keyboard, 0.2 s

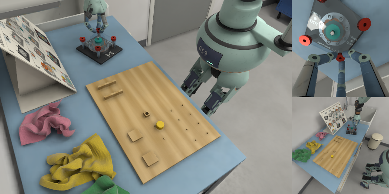R -181 541 830, 0 100 0, -80 0 60, 17, tips 0 -17 145, 16 5 145, -11 11 144. Base. Camera 606, 4 77 64, 100 -6 0

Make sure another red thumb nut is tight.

> d1 s1 e1 x15 thumb 0 -1 0 index -1 2 0 middle -1 -2 0
